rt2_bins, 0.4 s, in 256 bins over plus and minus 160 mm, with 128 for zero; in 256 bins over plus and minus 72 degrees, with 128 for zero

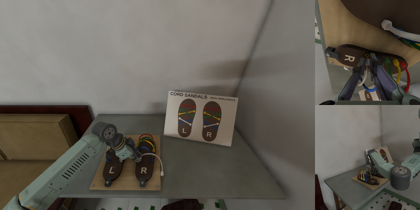R 591 134 61, 17 -39 -91, 91 42 0, 12. Base. Camera 245 6 608, 84 6 -54, 7 -100 0

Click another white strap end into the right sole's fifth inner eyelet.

0 126 132 124 128 128 128 255 128 128 128
